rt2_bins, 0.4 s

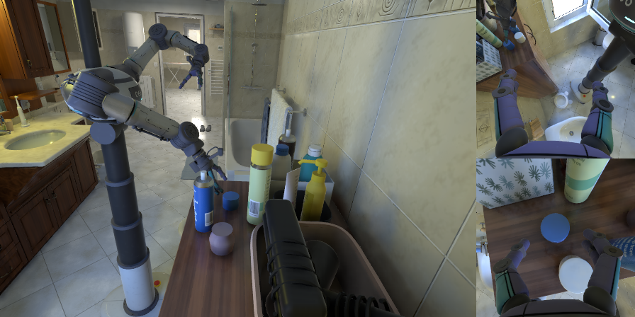R 437 -345 72, 60 -13 -79, -21 -98 0, 62, tips 0 -37 96, 8 36 96, -8 36 97. L 305 82 276, -22 -72 -65, -85 47 -23, 83, tips 0 50 96, 8 -49 97, -8 -49 97. Camera 436 -962 441, 6 90 -42, 100 -5 4

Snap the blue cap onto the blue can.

0 140 125 106 128 128 128 92 128 133 128 128 123 128 128 125 128 128 128 128 128 128 128 0 128 128 128 128 128 128 128 128 128
